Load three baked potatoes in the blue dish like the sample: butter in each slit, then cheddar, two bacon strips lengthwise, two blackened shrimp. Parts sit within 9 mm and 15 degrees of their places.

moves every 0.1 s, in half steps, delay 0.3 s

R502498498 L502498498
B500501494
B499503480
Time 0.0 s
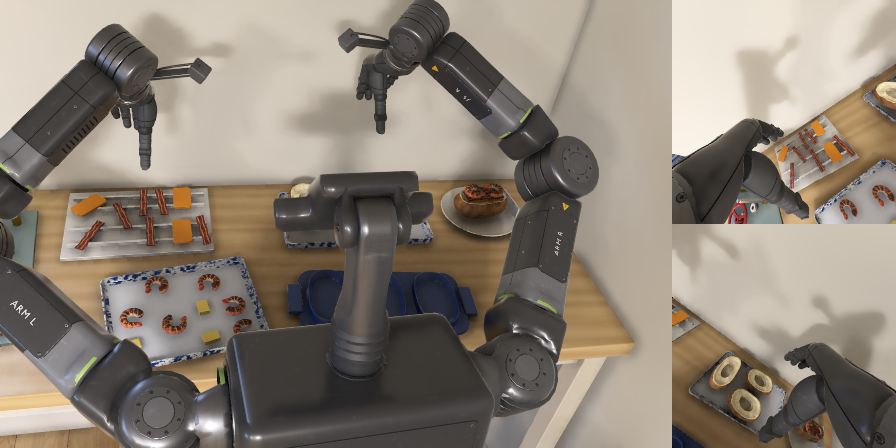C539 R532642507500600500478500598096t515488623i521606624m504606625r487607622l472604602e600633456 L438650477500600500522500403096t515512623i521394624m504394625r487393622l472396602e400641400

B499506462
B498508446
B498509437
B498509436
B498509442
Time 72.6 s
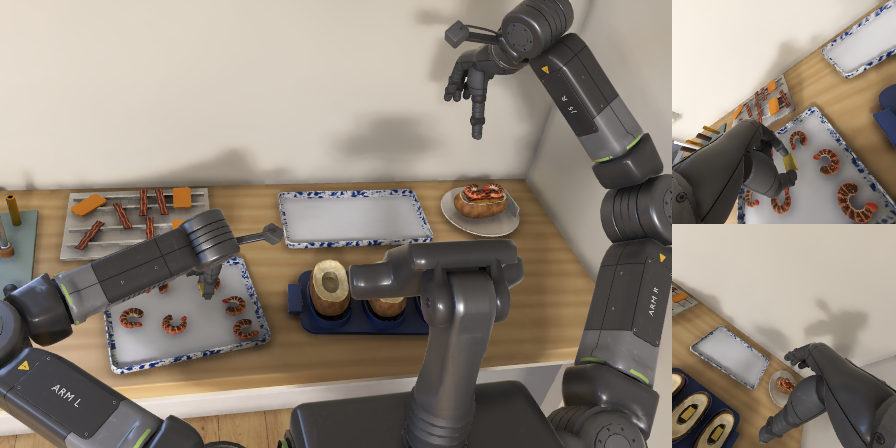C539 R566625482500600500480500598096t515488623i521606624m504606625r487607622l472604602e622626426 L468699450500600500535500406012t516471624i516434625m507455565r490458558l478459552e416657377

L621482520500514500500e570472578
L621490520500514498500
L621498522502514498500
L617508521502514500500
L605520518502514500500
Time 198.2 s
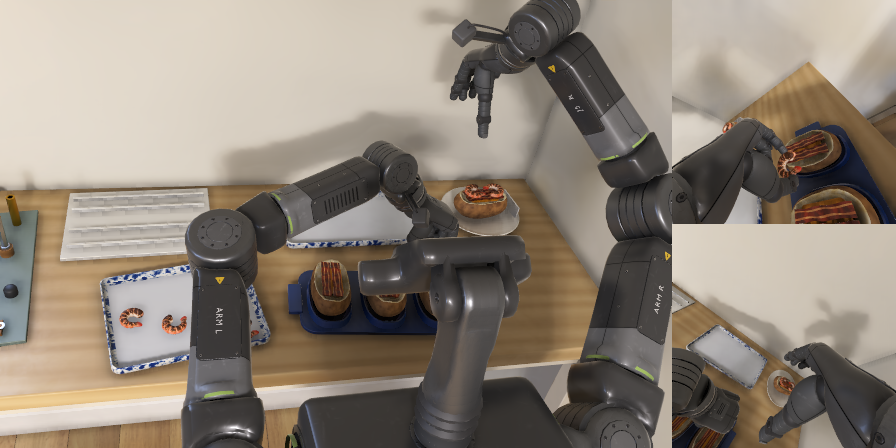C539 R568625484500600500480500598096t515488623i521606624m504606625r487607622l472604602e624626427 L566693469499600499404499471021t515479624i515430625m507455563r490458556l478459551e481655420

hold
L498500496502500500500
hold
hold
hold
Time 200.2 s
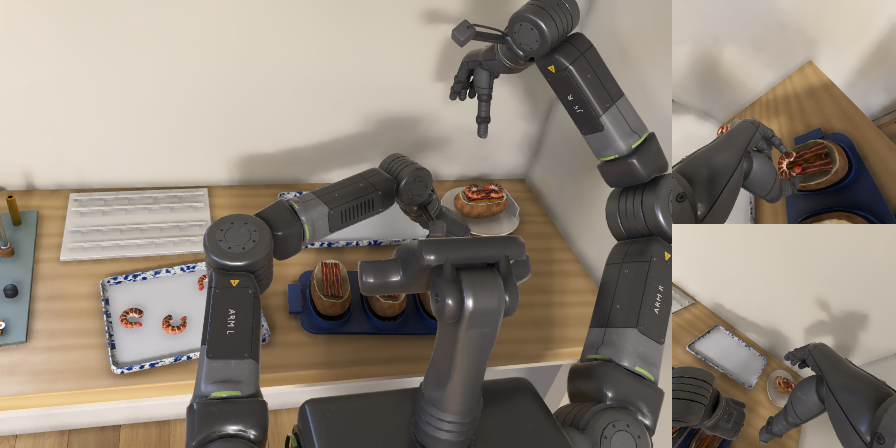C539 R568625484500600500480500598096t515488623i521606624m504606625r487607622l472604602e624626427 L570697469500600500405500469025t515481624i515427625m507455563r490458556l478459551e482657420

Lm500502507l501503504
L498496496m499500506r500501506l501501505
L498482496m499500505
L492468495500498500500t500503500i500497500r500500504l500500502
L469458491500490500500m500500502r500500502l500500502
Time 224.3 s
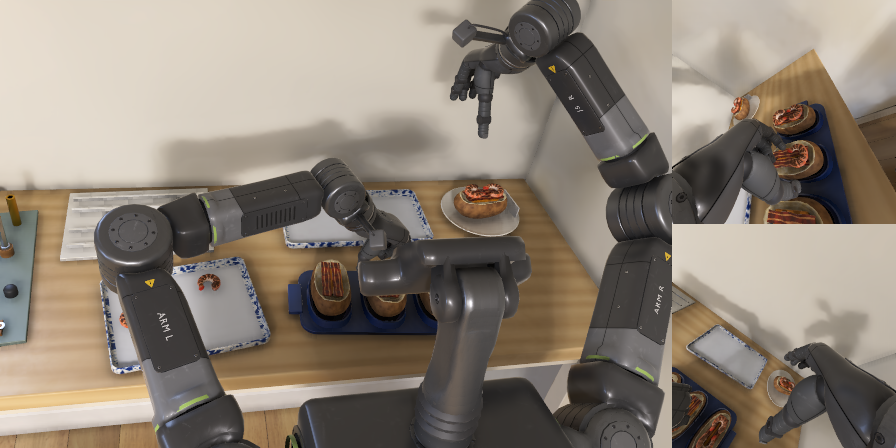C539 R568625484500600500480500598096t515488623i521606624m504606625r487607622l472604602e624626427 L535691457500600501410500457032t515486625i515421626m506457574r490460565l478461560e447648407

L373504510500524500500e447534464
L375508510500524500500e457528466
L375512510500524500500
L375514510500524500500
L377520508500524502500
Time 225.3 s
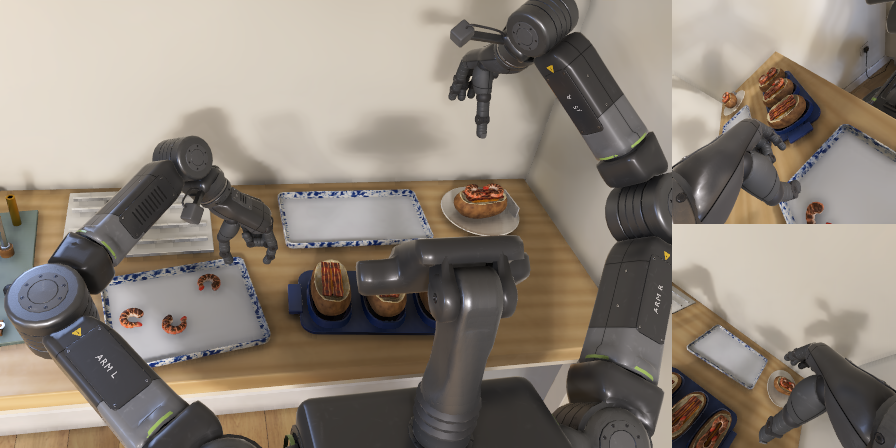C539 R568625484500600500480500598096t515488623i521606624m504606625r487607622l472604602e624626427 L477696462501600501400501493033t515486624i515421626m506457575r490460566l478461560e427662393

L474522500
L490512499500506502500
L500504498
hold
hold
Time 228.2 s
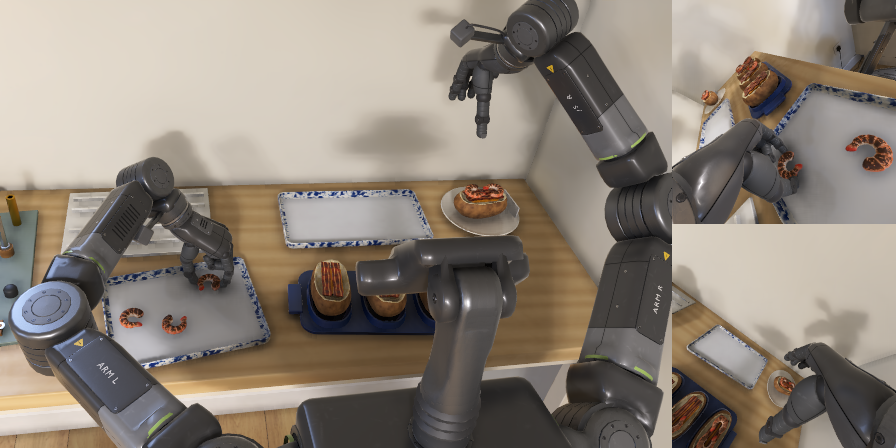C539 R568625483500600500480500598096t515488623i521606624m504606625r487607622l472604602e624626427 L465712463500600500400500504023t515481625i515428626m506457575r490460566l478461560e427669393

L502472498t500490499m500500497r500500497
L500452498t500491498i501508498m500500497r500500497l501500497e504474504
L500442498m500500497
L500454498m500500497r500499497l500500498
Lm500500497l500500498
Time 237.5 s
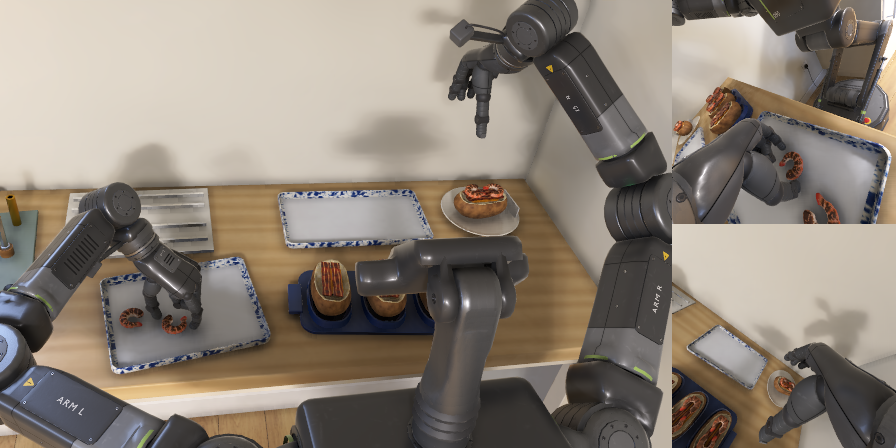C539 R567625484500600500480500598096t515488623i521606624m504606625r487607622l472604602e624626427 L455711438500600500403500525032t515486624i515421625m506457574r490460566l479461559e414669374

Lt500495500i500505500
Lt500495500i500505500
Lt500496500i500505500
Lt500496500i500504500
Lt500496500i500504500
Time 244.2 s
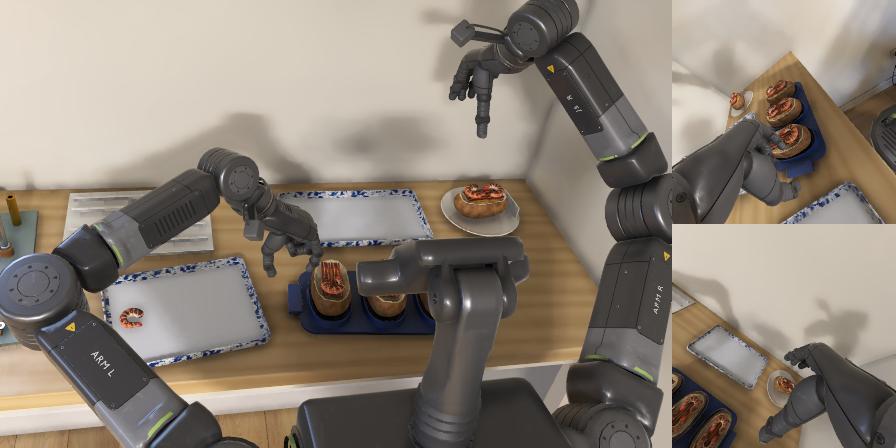C539 R568625483500600500480500598096t515488623i521606624m504606625r487607622l472604602e624627427 L496689450500600500406500465033t515486624i515420625m506456574r490460566l479461560e421655384

L387514479498460500500
L387516479500460502500
L385520479500460502500
L387522479500460502500
L391526479500460500500
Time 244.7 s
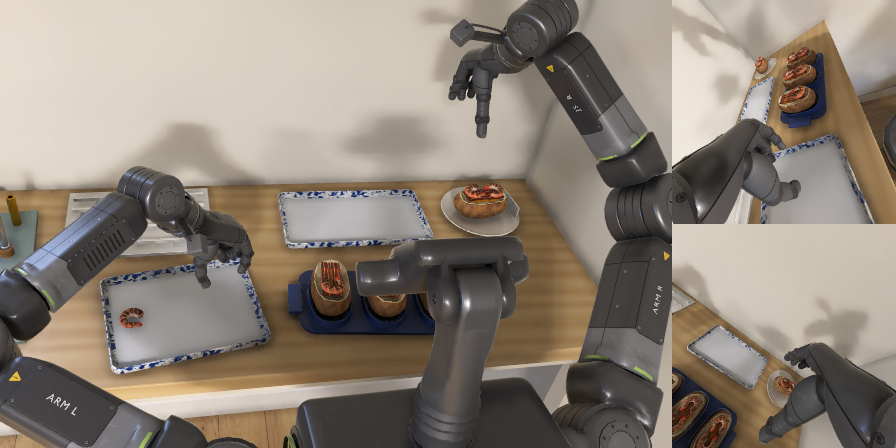C539 R568625483500600500480500598096t515488623i521606624m504606625r487607622l472604602e624626427 L469691445501600500423501436033t515486624i515420625m506456574r490460566l479461560e410658363

L399530480500460500500
L415532483500462500500
L441532487500466502500
L466524493500474502500
L486516497500484502500
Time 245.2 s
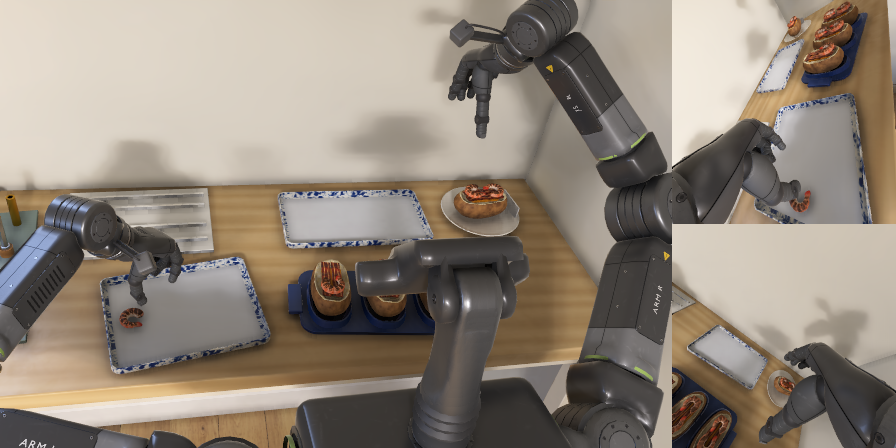C539 R567625483500600500480500598096t515488623i521606624m504606625r487607622l472604602e624626427 L443698440501600500447501415033t515486624i515420625m506456574r490460566l479461560e407663346

hold
L502500498
hold
hold
hold
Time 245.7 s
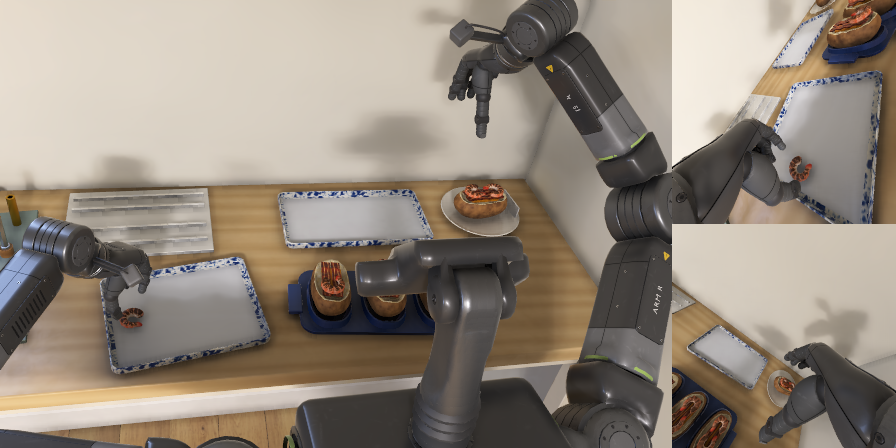C539 R567625483500600500480500598096t515488623i521606624m504606625r487607622l472604602e624626427 L436703439500600500461500408033t515486624i515420625m506456574r490460566l479461560e406665343

hold
L506496500
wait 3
L502520496500498500500
L502542496500496500500
L502552496
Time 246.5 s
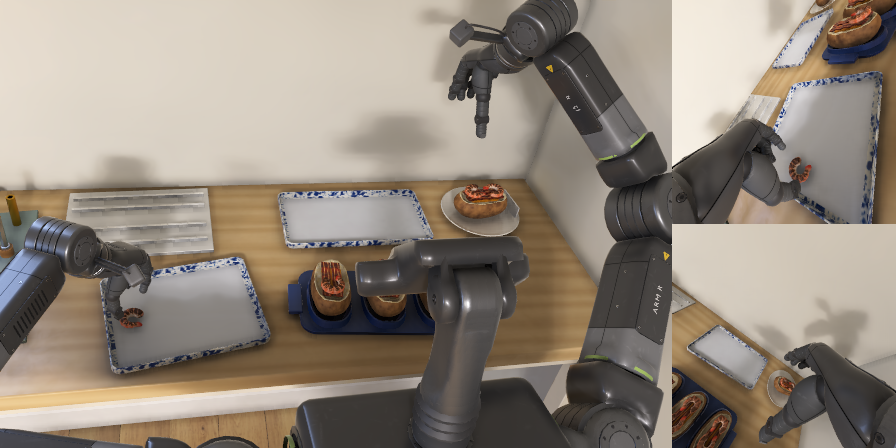C539 R567625483500600500480500598096t515488623i521606624m504606625r487607622l472604602e624626427 L437703439500600500461500408033t515486624i515420625m506456574r490460566l479461560e406665343

L502538498
L502520498
hold
hold
Lt500497500i500503500
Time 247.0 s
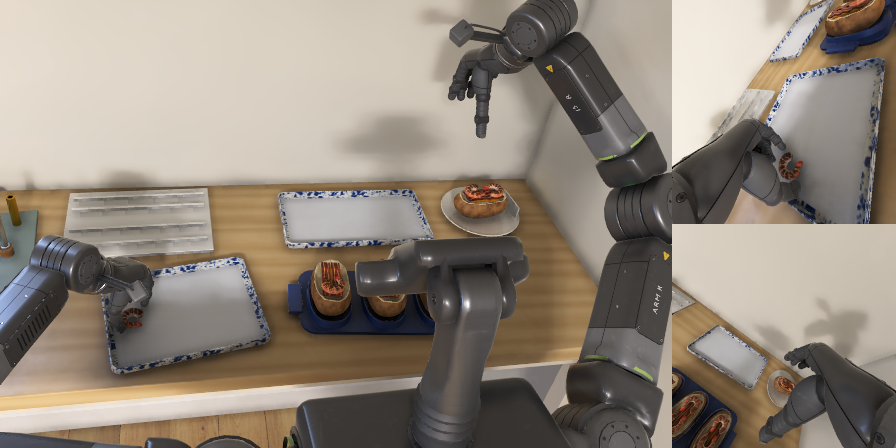C539 R567625483500600500480500598096t515488623i521606624m504606625r487607622l472604602e624626427 L437712439500600500463500407033t515486624i515420625m506456574r490460566l479461560e406666342

Lt500495500i500505500
Lt500495500i500505500
Lt500496500i500505500
Lt500496500i500505500
Li500505500
Lt500496500i500505500
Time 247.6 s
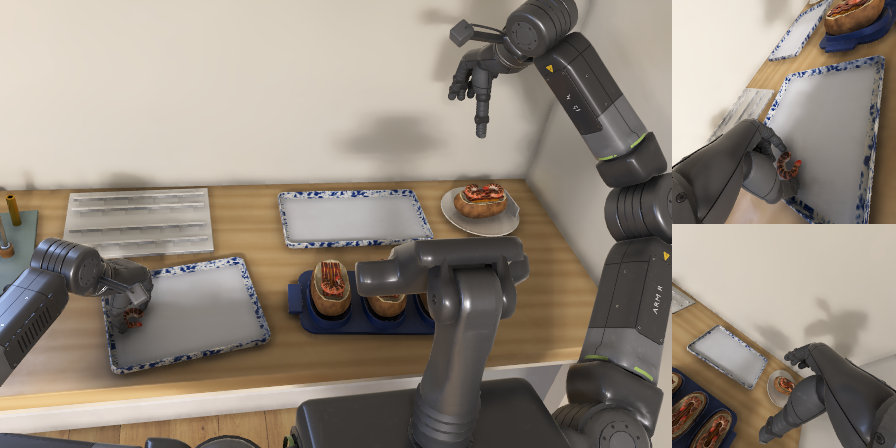C539 R567625483500600500480500598096t515488623i521606624m504606625r487607622l472604602e624626427 L437712439500600500463500407025t515481624i515426625m506456574r490460566l479461560e406666342

Lt500498499i500503499
Lt500493499i501507499m500500498r500500498l500500498
Lt500492498i501508498m500500497r500500497l501500497
L502496498t501491499i501508499m500500497r500500497
L502486498t501491499i501508498m500500497r500500497l501499497
L502472498m500500497r500500497
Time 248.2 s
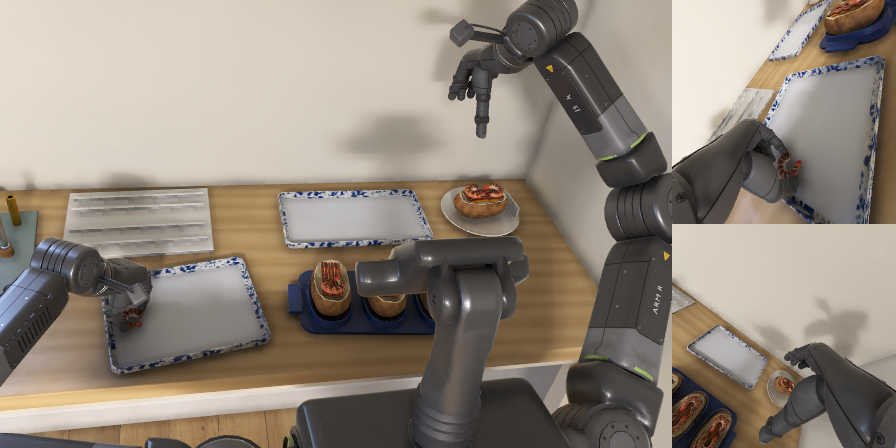C539 R567625483500600500480500598096t515488623i521606624m504606625r487607622l472604602e624626427 L437712439500600500463500407021t515479624i515430625m507456573r490460565l478461559e406666342

L502452500m500500497r500500497l500500498
L504442500m500500497r500500497l500500498e500484506
L504454498
L502476498m500500497r500499497l500499498
hold
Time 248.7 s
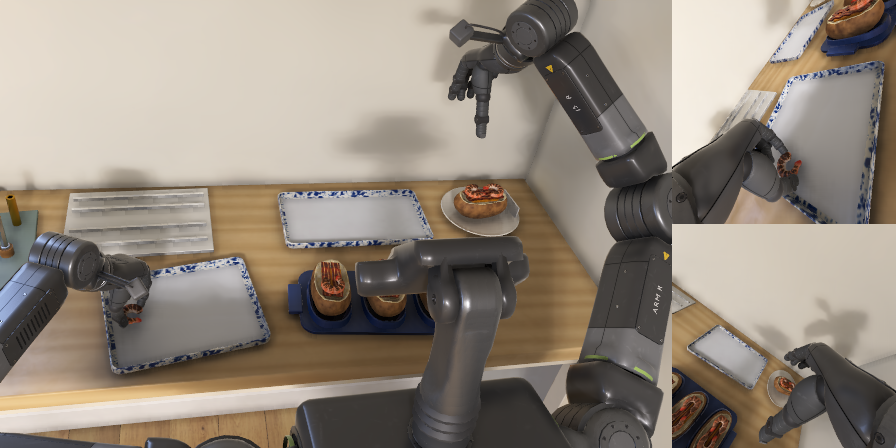C539 R567625483500600500480500598096t515488623i521606624m504606625r487607622l472604602e624626427 L437706439500600500463500407020t515478624i515431625m507456568r490460560l479460555e406665343

Lm500500497l500499498
Lm500499498r499499499
hold
L504494498
L514480501502510500500r500498499l500499500
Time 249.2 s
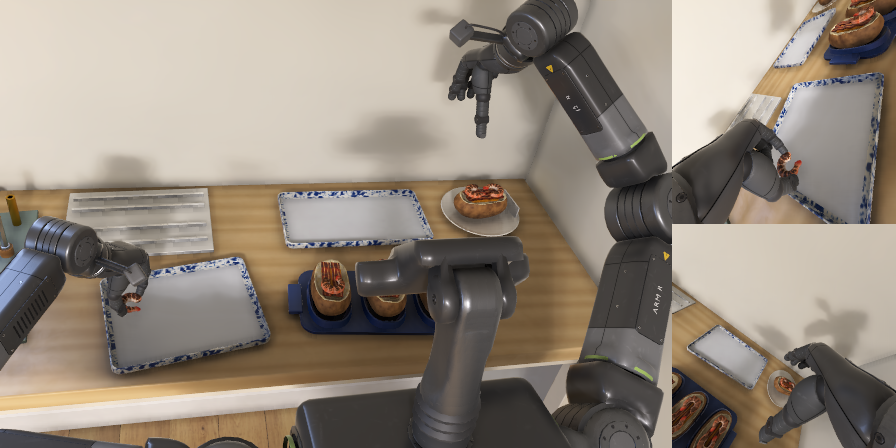C539 R567625483500600500480500598096t515488623i521606624m504606625r487607622l472604602e624626427 L437702439500600500463500407020t515478624i515431625m507456563r490459557l478459551e406664343

L530466506502522500500
L553456516500534500500
L576458522500540500500
L596462530500544500500e514474577
L606466531500544500500
L612472533500544500500
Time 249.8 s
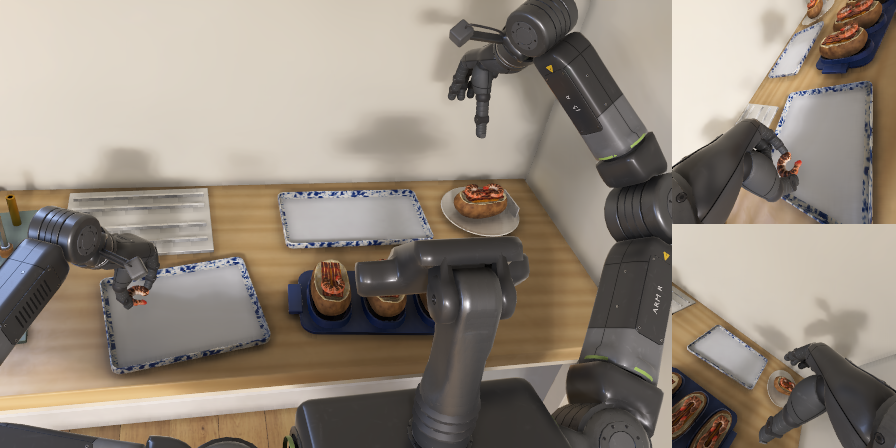C539 R567625483500600500480500598096t515488623i521606624m504606625r487607622l472604602e624626427 L441698440500600500452501412020t515478624i515431625m507455563r490457556l478458551e407663347

L614476531500544500500
L614482531500544500500
L614484533502544500500e545482594
L614490533502544500500
L614492533502544500500
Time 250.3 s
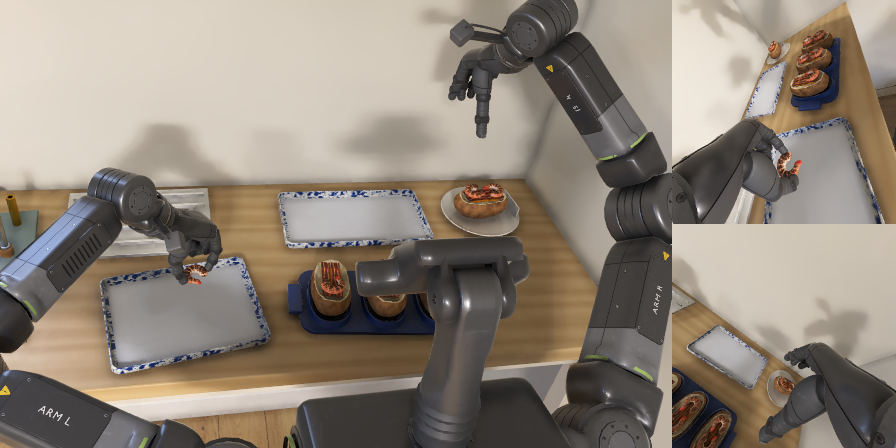C539 R568625483500600500480500598096t515488623i521606624m504606625r487607622l472604602e624626427 L468690449500600500422500437020t515478624i515431625m507455563r490457556l478458551e413657371

L614496533500544500500
L612500533500544500500
L614506533500544500500e585500591
L612510531500544498500e590504583
L600518528502544498500e590510575
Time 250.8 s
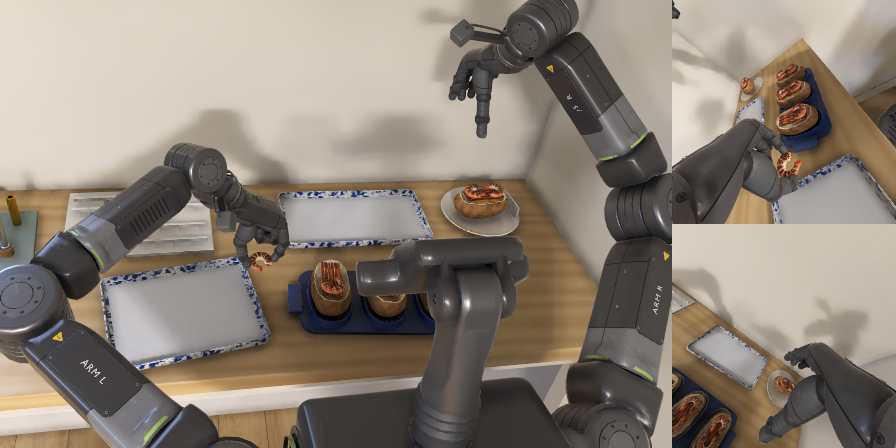C539 R568625483500600500480500598096t515488623i521606624m504606625r487607622l472604602e624626427 L494689457500600500405500468020t515478624i515431625m507455563r490457556l478458551e428656393

L584524523502544498500e585518563
L557530515502540500500
L535528509500534500500
L514522503500522500500
L504512500
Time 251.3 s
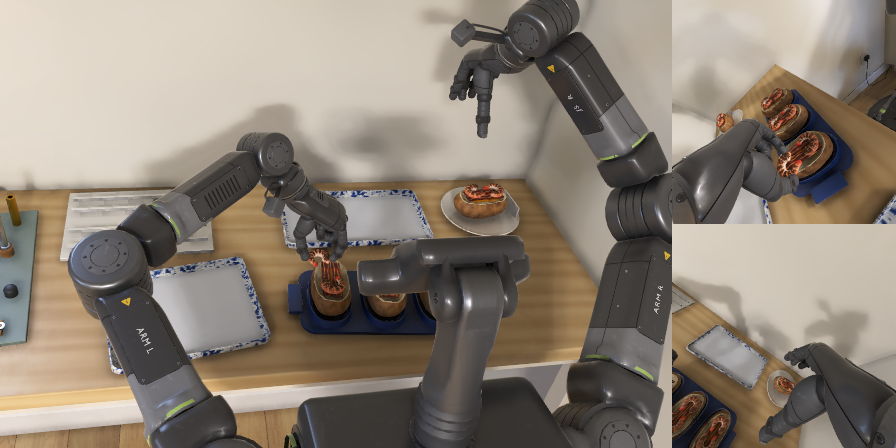C539 R568625484500600500480500598096t515488623i521606624m504606625r487607622l472604602e624626427 L517693464501600500400501504020t515478624i515431625m507455563r490457556l478458551e447658409

L498502498502504500500
hold
hold
hold
hold
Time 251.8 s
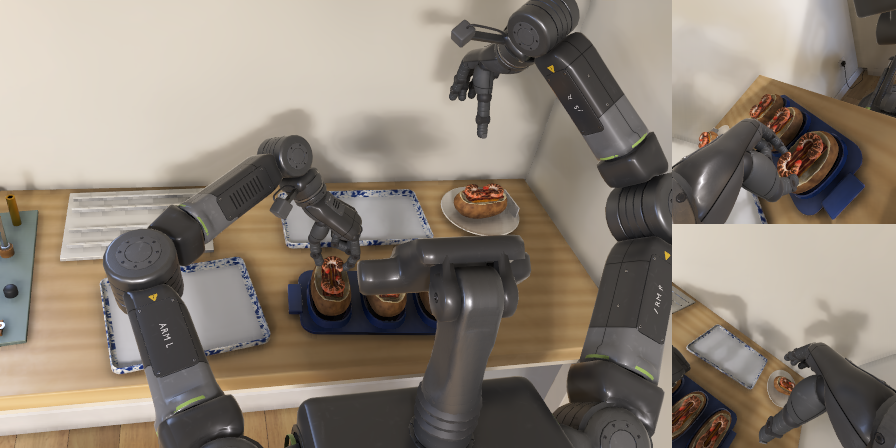C539 R568625484500600500480500598096t515488623i521606624m504606625r487607622l472604602e624626427 L520697465500600500402500517020t515478624i515431625m507455563r490457556l478458551e451660412

hold
L496498498
L496500498
hold
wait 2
Lt501493499i500506499
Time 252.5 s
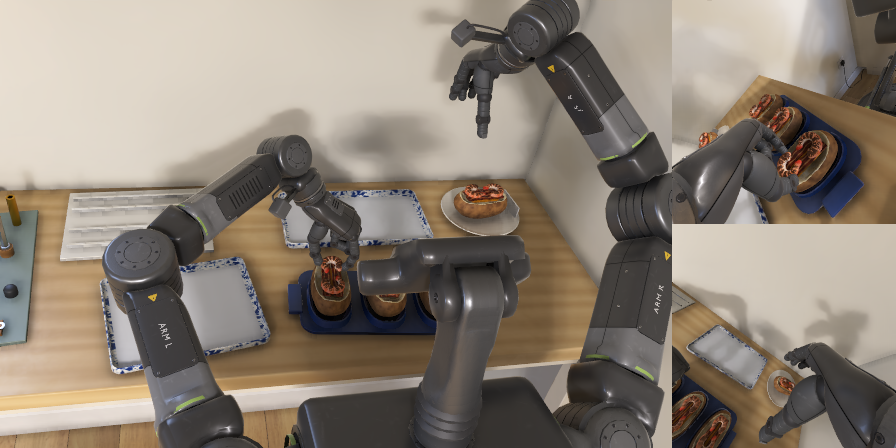C539 R568625484500600500480500598096t515488623i521606624m504606625r487607622l472604602e624626427 L520697465500600501402500518020t515478624i515431625m507455563r490457556l478458551e451660412

Lt500497500i500502500
Lt500501500i500499500
hold
Lt500502500i500499500
Lt500502500i500498500
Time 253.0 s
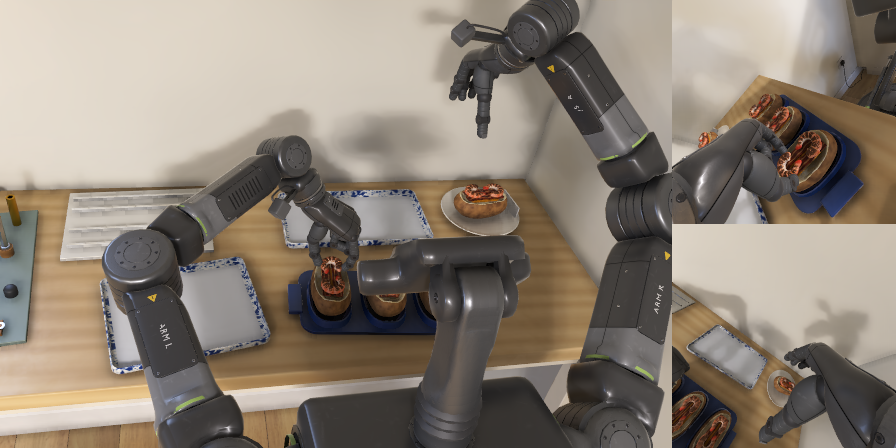C539 R568625484500600500480500598096t515488623i521606624m504606625r487607622l472604602e624626427 L520697465500600501402500518022t515479625i515429625m507455563r490457556l478458551e451660412

Lt500505500i500495500m500500501r500500501l500500501
Lt500504500m500501505r500502504l501502503
Lt500502500i500497500m500500506r500501503l501503504
Li500498500m500500506r500502506l500501504
L498496496m500500506l500500503
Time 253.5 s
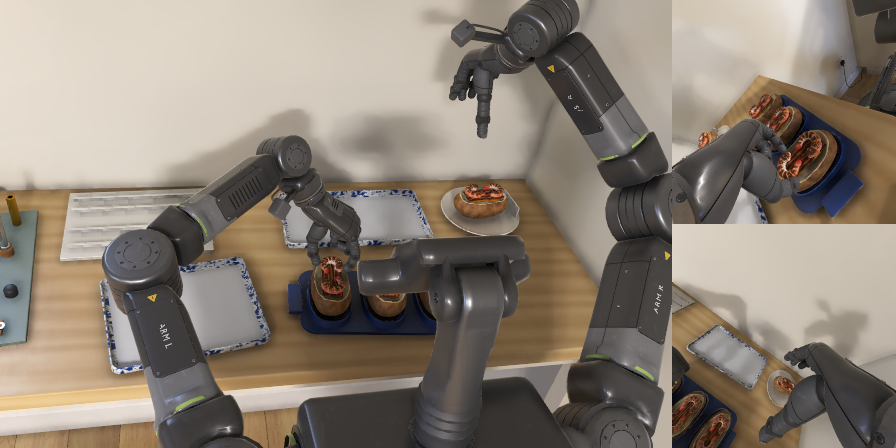C539 R568625484500600500480500598096t515488623i521606624m504606625r487607622l472604602e624626427 L520697465500600501402500518029t515484625i515425625m507456565r490458558l478459552e451660412

L498484496r500500504l500500503
L498468498t500502500i500498500m500501503r500500502
L494448500500494500500t500507500i500492500r500500502l500500502
L486432499500488500500t500513500i500487500r500500502
L466418499500480500500t500516500i500484500l501500501e483456485
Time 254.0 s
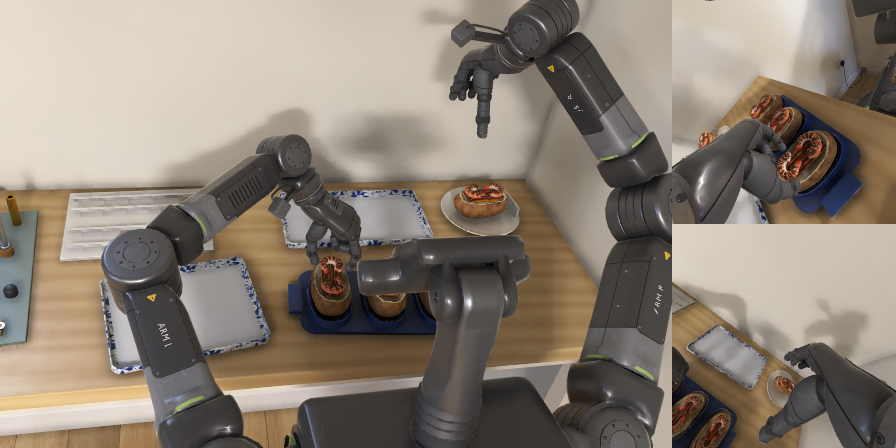C539 R568625484500600500480500598096t515488623i521606624m504606625r487607622l472604602e624626427 L520695465500600501402500517030t515484625i515422625m507456573r490460564l478460558e451659411

L444412502500476500500t500512500e472456476
L419422504500474500500i500494500l501501501e462462469
L401438506500474500500e458474469
L395460506500474500500t500501500e455484466
L397480506500474500500e453498464
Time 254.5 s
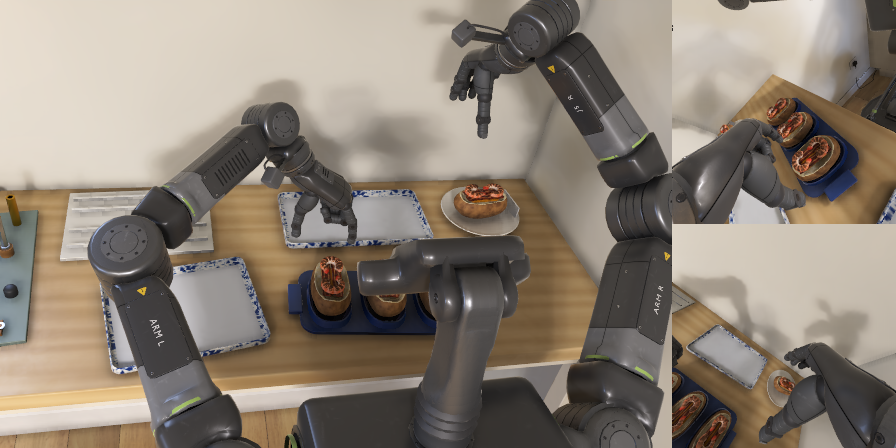C539 R568625483500600500480500598096t515488623i521606624m504606625r487607622l472604602e624627427 L511678466500600501400500502057t515502625i515404625m507457574r490460566l479461560e446651407

L417498503500478500500e460506471
L440508501500480500500e468504475
L468512499500486500500e479508484
L486508499e491504493
hold
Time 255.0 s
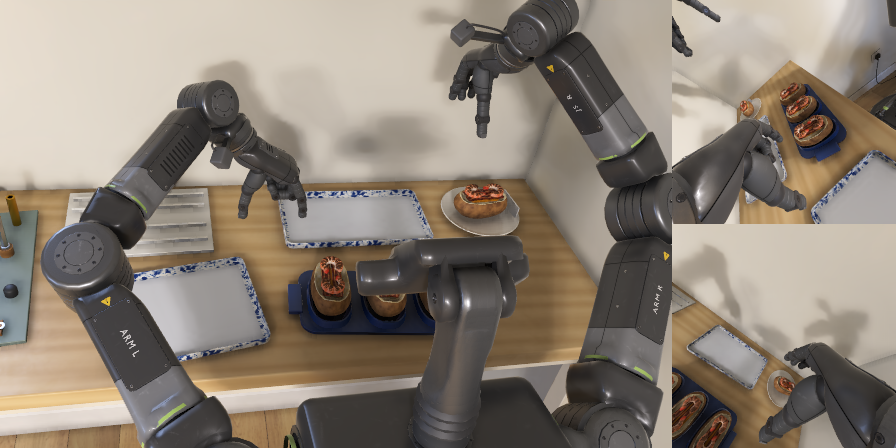C539 R568625483500600500480500598096t515488623i521606624m504606625r487607622l472604602e624626427 L490674467500600501401501483059t515503625i515403625m507457574r490460566l479461560e436649399

hold
L500498498
hold
hold
hold
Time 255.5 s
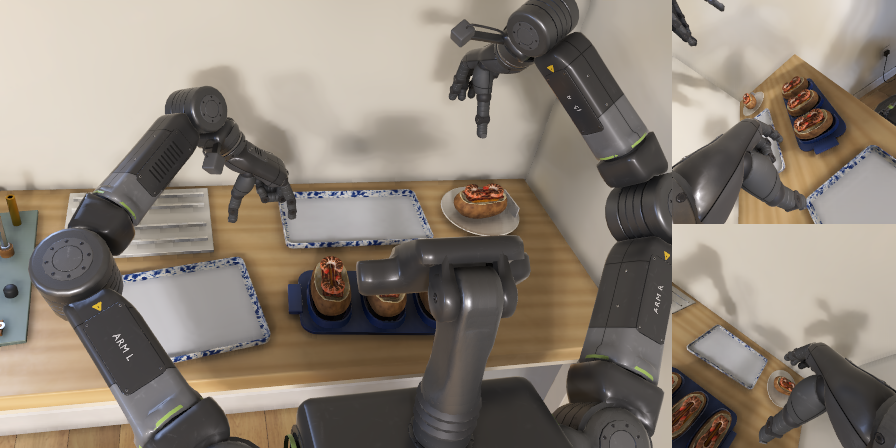C539 R568625484500600500480500598096t515488623i521606624m504606625r487607622l472604602e624626427 L488675468500600501402501480059t515503625i515403625m507457574r490460566l479461560e435650398

hold
hold
hold
hold
hold
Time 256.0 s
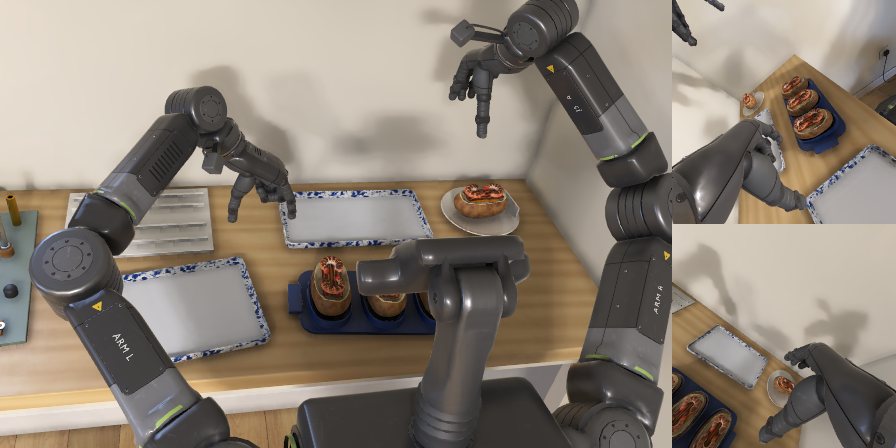C539 R568625484500600500480500598096t515488623i521606624m504606625r487607622l472604602e624626427 L488675468500600501402501480059t515503625i515403625m507457574r490460566l479461560e435650398

done
